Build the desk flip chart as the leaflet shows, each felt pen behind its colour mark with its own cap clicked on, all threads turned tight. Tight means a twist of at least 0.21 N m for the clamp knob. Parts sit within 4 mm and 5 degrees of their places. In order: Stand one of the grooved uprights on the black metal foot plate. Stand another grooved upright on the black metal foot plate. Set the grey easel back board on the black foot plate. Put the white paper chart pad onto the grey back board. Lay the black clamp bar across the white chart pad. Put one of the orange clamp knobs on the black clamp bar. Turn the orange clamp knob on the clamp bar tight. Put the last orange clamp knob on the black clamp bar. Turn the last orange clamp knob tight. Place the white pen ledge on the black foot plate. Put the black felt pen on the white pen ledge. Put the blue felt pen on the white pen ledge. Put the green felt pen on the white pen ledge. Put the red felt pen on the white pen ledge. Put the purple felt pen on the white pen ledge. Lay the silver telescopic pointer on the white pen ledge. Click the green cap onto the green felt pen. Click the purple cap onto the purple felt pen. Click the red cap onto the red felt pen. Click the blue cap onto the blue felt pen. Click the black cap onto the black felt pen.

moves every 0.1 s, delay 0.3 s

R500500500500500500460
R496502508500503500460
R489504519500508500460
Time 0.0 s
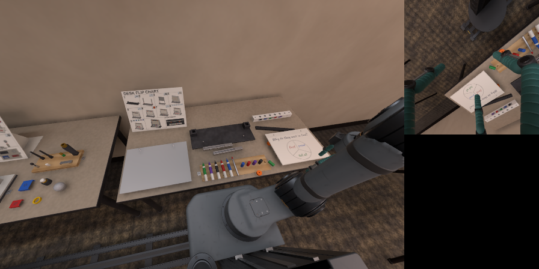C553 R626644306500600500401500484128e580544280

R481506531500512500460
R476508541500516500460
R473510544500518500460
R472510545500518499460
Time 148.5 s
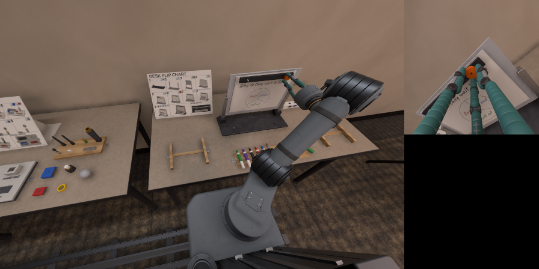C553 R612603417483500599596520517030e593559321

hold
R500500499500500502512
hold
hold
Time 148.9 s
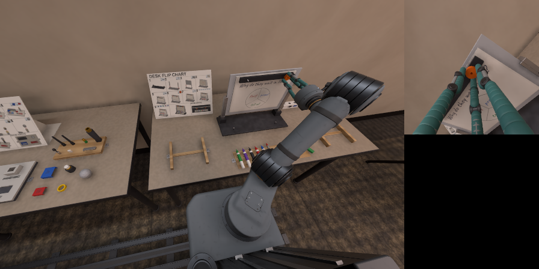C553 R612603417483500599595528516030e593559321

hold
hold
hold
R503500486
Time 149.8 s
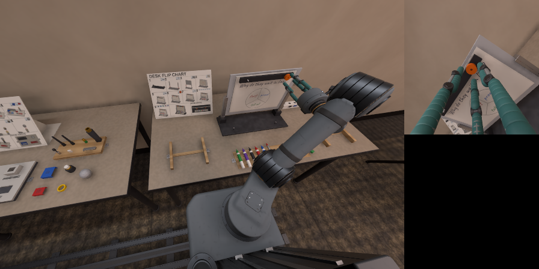C553 R614603408483501599595528516047e595557317

R503519494494489488500
R503519494494489488500
R502519495494488487500
R503520495493488487500
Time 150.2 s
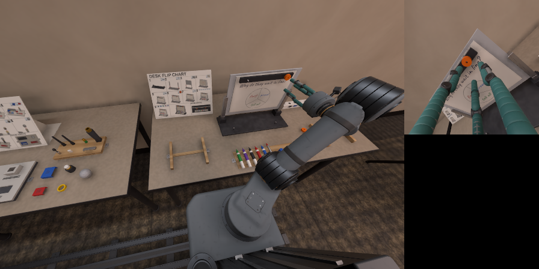C553 R614609405473509596595518526048e599559314

R503520494493489487500
R503519494494489487500
R503519495494489487500
R504520495493489487500
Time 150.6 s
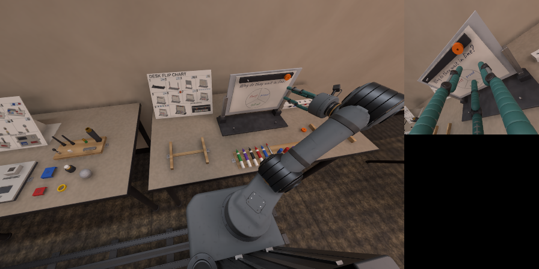C553 R616618402459526588591504541048e605563315

R503520495493489487500
R503519494494488487500
R504519494494488487500
R504520494494489487500
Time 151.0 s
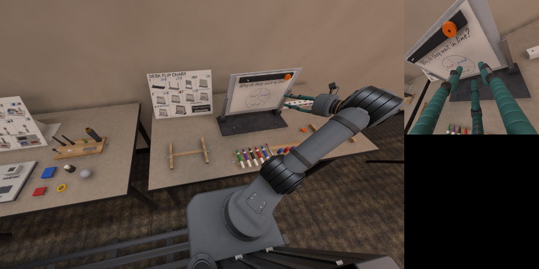C553 R617627400451545574580490559048e609567317

R504520495493489487500
R504519495493489487500
R504519494494489487500
R504519494494489487500
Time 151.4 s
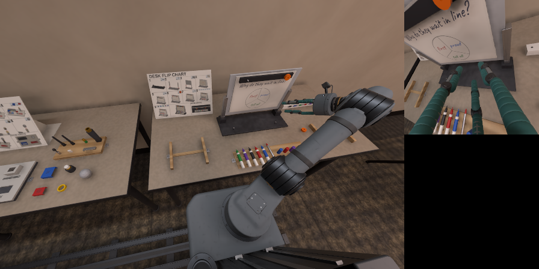C553 R618635397449560562567482572048e610571320

R504519494493488487500
R504520495493488487500
R505520495494489487500
R505519494494489487500
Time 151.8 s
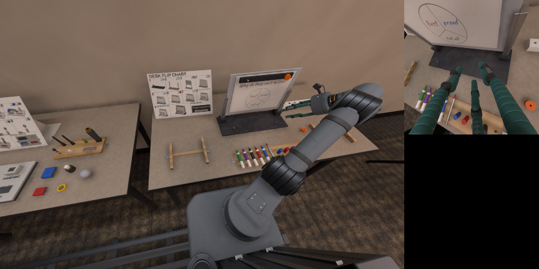C553 R621645394453577544547479586048e610575326

R505518494493488487500
R504519494493488487500
R505519494493489487500
R505518494494489487500
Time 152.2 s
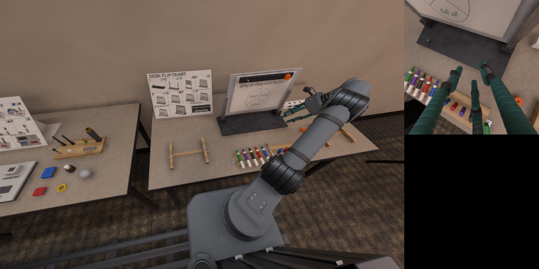C553 R623653392463589528526481595048e608577332

R505518495494488486500
R505518495493488486500
R505518495493488487500
R505518494494489487500e489498508
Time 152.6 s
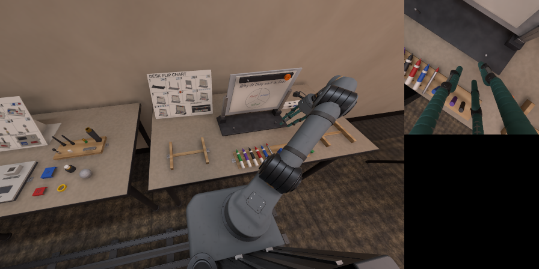C553 R625662389478597514506487599048e603577336

R505515495494490489500
R504511496496492491500
R502507499498496495500
R500502499499499498500
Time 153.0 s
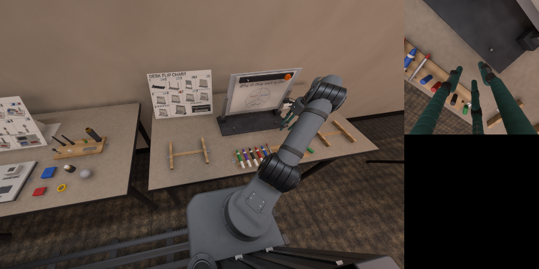C553 R627669387493600503489496599048e599577340

hold
hold
B500498500
B500491500
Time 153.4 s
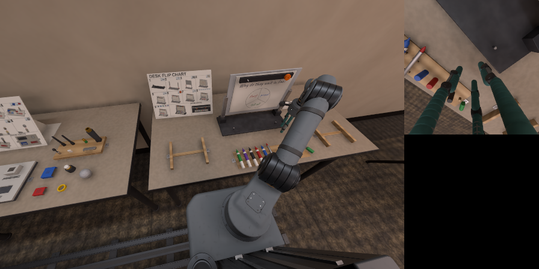C553 R628671386500600500483500599048e596577341

B500478500
B500464500
B500452500
B500445500
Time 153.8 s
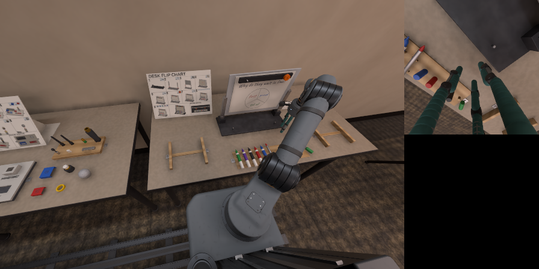C553 R628671386500600500484500599048e596576341

B500444500
B500448500
B501456500
B501468500
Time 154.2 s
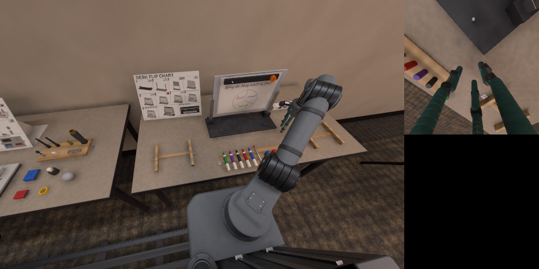C553 R628671386500600500484500599048e593576341

B499483500
hold
hold
hold
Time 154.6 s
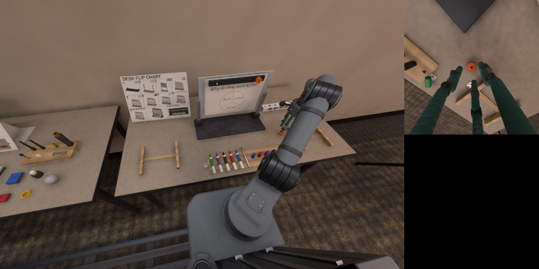C553 R627672386499600500484500599048e595577341

hold
hold
hold
hold
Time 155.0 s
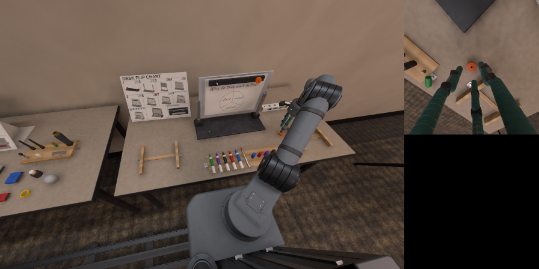C553 R628671386500600500484500599048e596577341

hold
hold
hold
hold
hold
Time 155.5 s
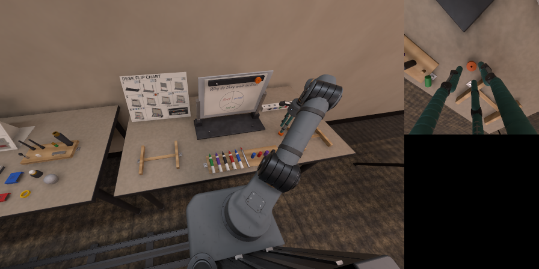C553 R628671386500600500484500599048e596577341

hold
R499500500
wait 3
R499511500
R498522500
R499525501
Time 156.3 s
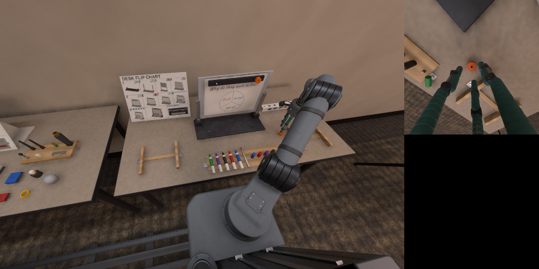C553 R627671386500600500484500599048e596576341

R500522500
R500513500
R500505500500500500500
hold
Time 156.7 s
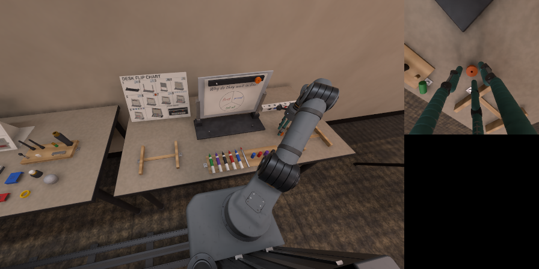C553 R627681386500600499484500599048e597581343

hold
R500500500500500500460
R500500500500500500460
R500500500500500500460
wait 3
R500500500500500500460
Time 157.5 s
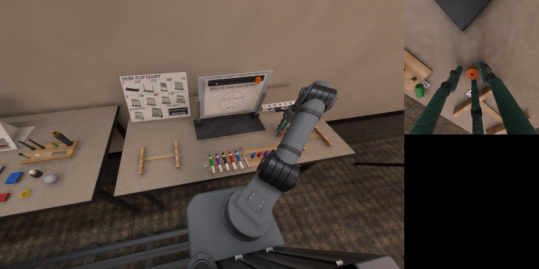C553 R627682386500600499484500599048e597581344

R500500500500500500462
hold
hold
hold
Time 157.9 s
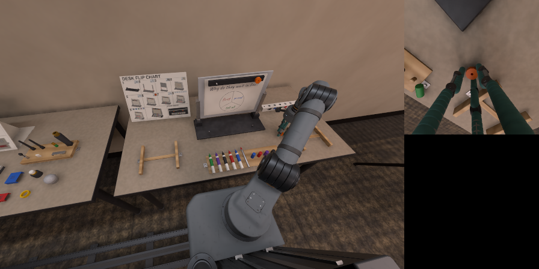C553 R627682386499600499484500599030e597581344

hold
R500484500
R499469500
R493464500503498499500
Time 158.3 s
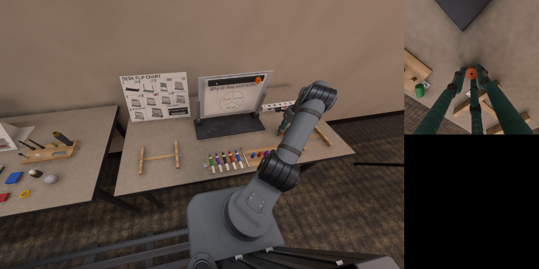C553 R627682386499600499484500599029e597581344

R487466501505497498500
R477467502509494498500
R468467503512492497500
R464465502514491496500
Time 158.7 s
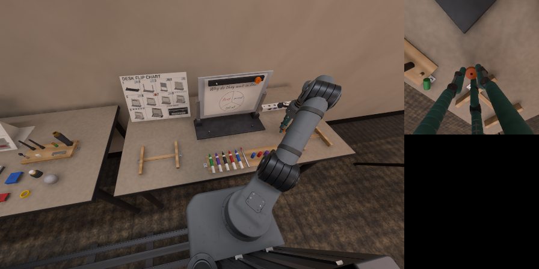C553 R626672386500600502482498598029e595575341

R462464503515491497500
R462466503515491497500
R462467503515491497500
R461467503516491498500e481483456
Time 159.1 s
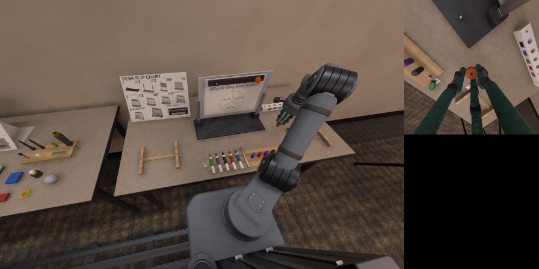C553 R611654388506597523469480593029e579553324

R460467503517491498500
R459469503517492499500
R458470504517493499500
R459473504516493499500
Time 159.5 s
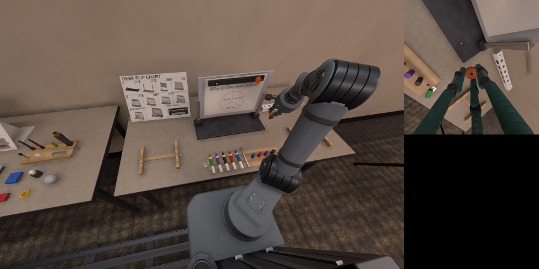C553 R594640389507588547456460580029e569545304

R462476503515494499500
R466479503514495500500
R469481502513495500500
R465481502514494500500
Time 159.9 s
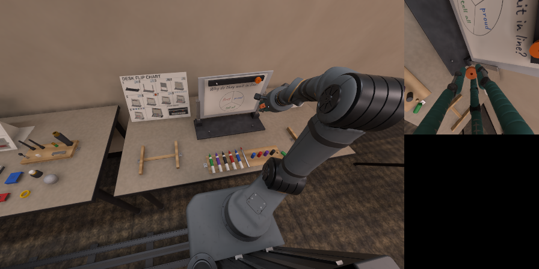C553 R578628391504575566448445565029e565543292

R457477502516494501500
R451476503518493501500
R451480504518493500500
R451482504518494499500e486507510
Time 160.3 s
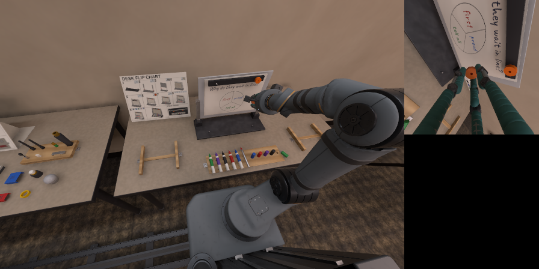C553 R562619392500556583442432546029e568544283

R452484503519494499500e480510514
R448484500520493499500e472513520
R449486502519493499500
R456489504517494499500
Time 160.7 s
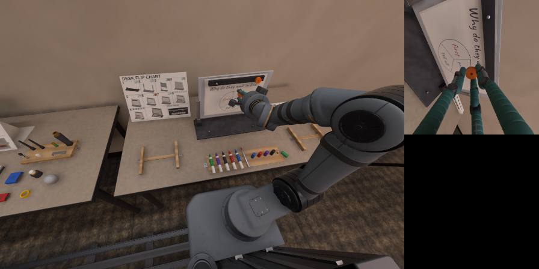C553 R545611393495536593439425526029e566544284

R464491502515495500500
R475494500510497500500
R489498500
R498500501501499500500
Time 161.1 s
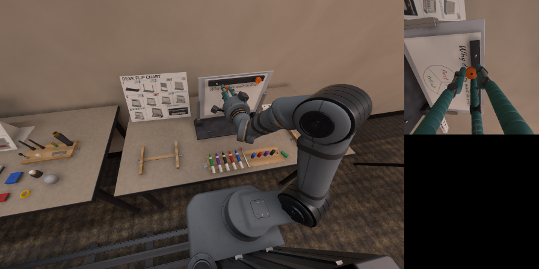C553 R522605393485506599437423496029e551552295

hold
hold
hold
hold
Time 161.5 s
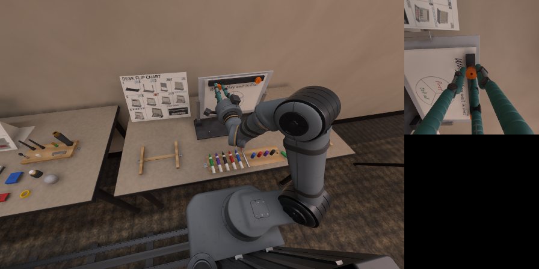C553 R517604394483500599437423489029e549553297

hold
R500500503
R499500507
R499500508
R499501508
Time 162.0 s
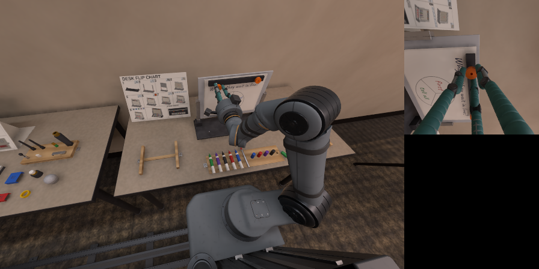C553 R517604394483500599437423489029e549553298

R499501506
R499500505
R499500504
R499500504
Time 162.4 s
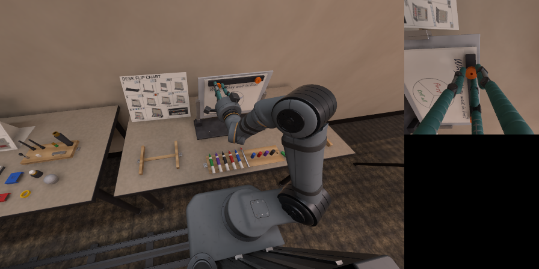C553 R517604398483500599437423489029e549554300

R499500505
R499500505
R500500503
hold
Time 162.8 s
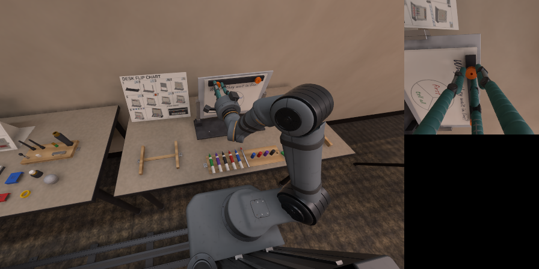C553 R517604400483500599437423489029e548555301

hold
R500500501
R500500502500500503500
R500500502497500520500
R500500501494501539500
R500500500492501548500e498500503
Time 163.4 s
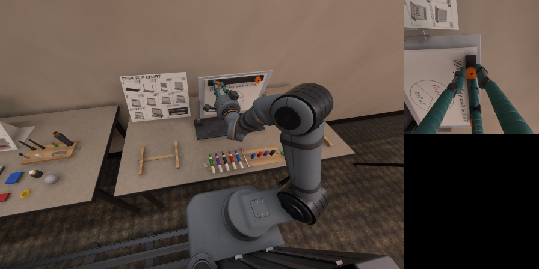C553 R516604400483501599437423490029e549554302

R500500500492500549500
R500500502492500549500
R500500500492500549500e499500502
R500500500492500549500
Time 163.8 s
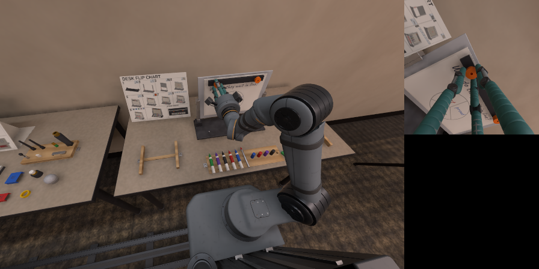C553 R516604400483500599490400499029e549554302

R500499502491500549500
R500500500491500549500
R500500500493500546500
R500500500495500528500
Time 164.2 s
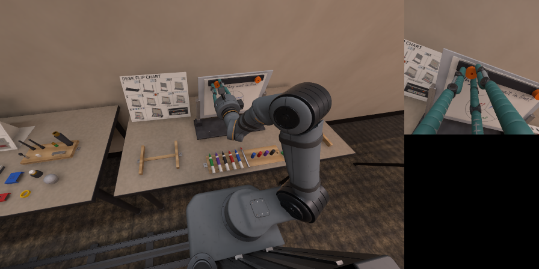C553 R516604401483500599561421510029e549554301

hold
R500500500500500501500
R500500500
hold
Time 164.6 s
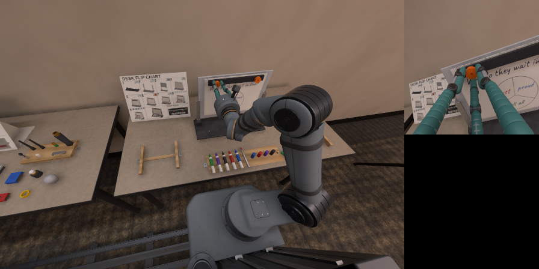C553 R516604401484500599592464515029e549555301

R500500501500500500510
R500500500500500500508
hold
hold
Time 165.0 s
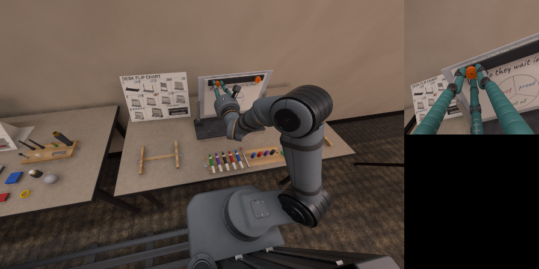C553 R516603401484500599592464515031e548555301

R500500500501500496500
R500500500504500477500
R500500500507500457500
R500500500509500448500
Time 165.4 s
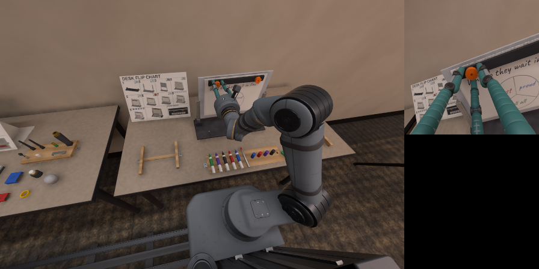C553 R516603401484500599591462515038e548555301

R500500501510500446500
R500499500510500446500
R500499500509500447500
R500500500509500447500
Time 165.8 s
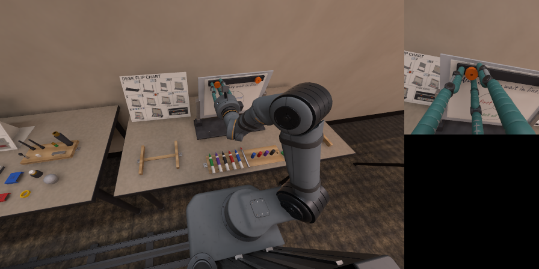C553 R516604401484500599542409507038e548554302

R500500500510500446500
R500500500510500446500
R499500500509500446500
R500500500509500446500
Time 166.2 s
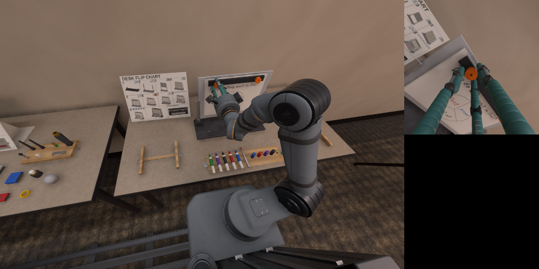C553 R517603401484500599462408494038e548553304

R500500501509500447500e500501500
R500500500510500447500
R500500499510500446500e500501499
R500501500509500446500
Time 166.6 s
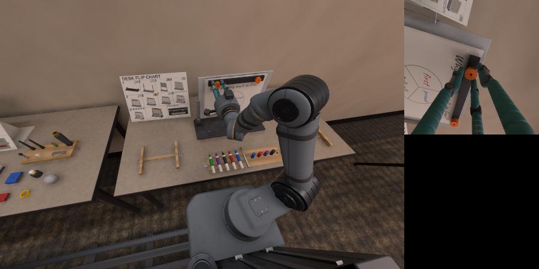C553 R516603401483500599407467484038e548552305

R500500500509500447500
R500500500509500447500e500499500
R500500501510500446500
R500499500510500446500e501502497
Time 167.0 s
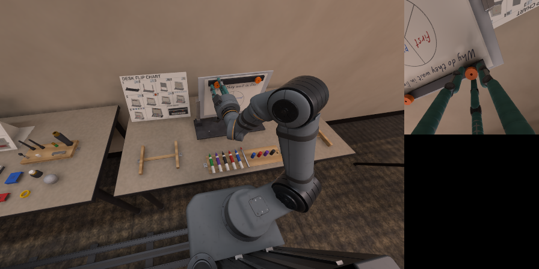C553 R516603401483500599413548485038e547552306

R500500500509500446500
R501500499509500446500
R500500500510500446500e500501499
R500500501510500447500
